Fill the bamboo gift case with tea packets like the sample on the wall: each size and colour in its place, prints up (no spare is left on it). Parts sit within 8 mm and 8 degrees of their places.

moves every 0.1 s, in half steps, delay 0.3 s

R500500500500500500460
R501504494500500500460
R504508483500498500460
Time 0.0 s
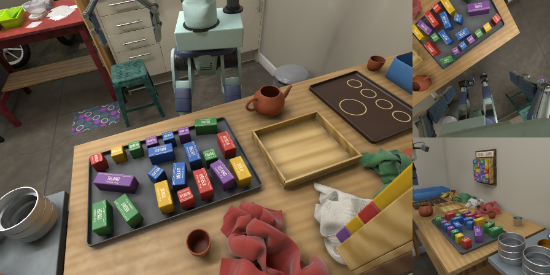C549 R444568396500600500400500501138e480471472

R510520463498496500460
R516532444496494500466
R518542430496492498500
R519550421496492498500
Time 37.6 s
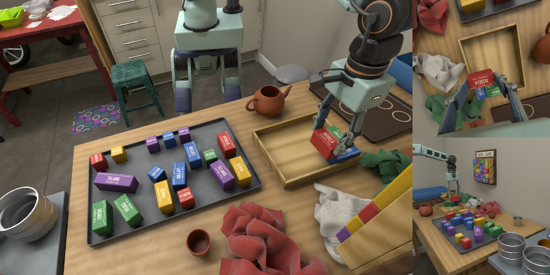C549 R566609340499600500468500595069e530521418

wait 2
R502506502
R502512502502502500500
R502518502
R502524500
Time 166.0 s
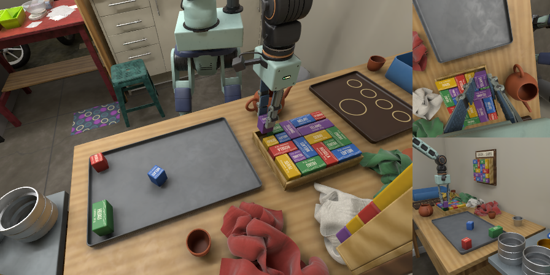C549 R532609361500600501469499595034e510492432

R502518500498498502500
R502524500
R500524500
R498526500
R500528500
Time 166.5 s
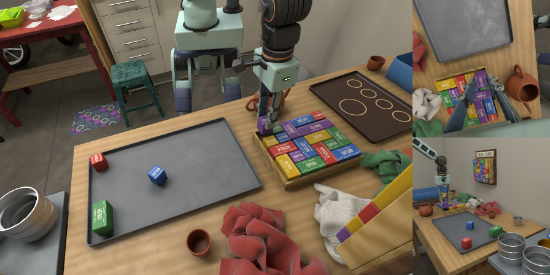C549 R532611361499600500468500595034e510493431

R502526500
R500520500
R500512500
R500508500
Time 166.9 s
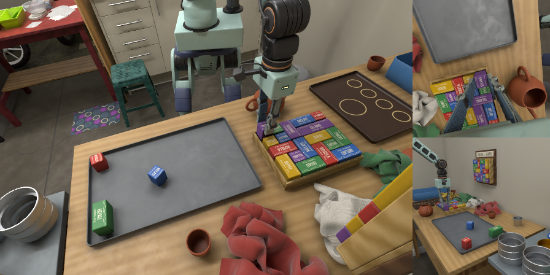C549 R532616361499600500468500595034e512495429

hold
hold
hold
hold
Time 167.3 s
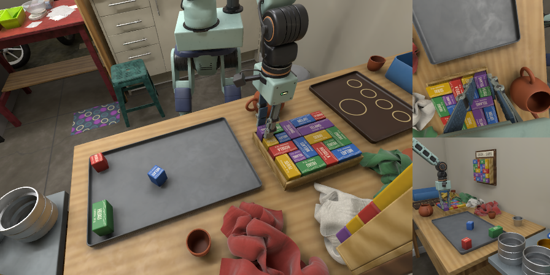C549 R532620361499600500468500595034e512496428

R500500500500500500521
hold
hold
hold
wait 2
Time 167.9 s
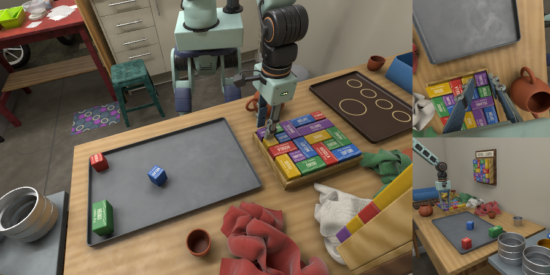C549 R532620361499600500468500595044e512496428

R500498500
R498488500
R498472502
R495448511
R494428521
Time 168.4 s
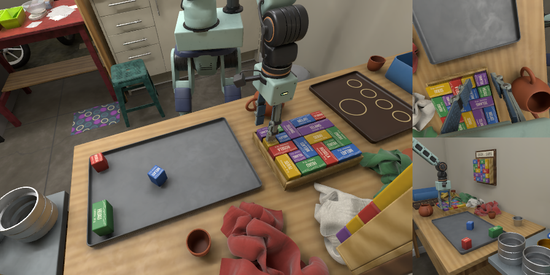C549 R532619361499600500468500595055e512496428

R488418536
R483420548
R479426561
R477438565
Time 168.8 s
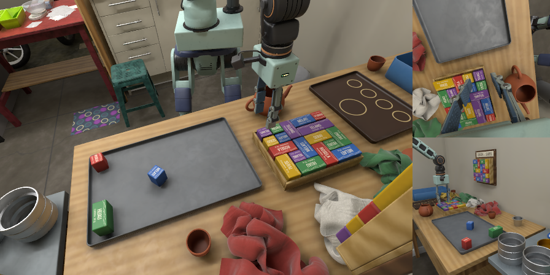C549 R531607364499600499468500595055e510491434

R477450563
R482464552
R488478536
R493486523
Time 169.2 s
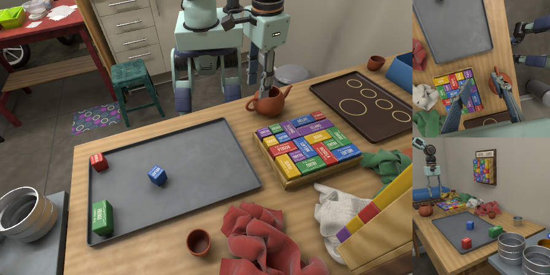C549 R526592377499600499468501595055e504480449

hold
R498500502
hold
hold
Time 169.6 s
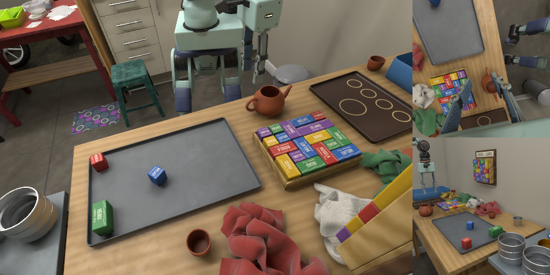C549 R524587385499600499468500595055e500475458

hold
hold
hold
hold
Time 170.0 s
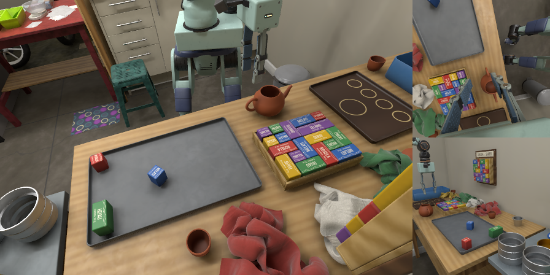C549 R524587385499600500468500595055e500475458

hold
hold
hold
hold
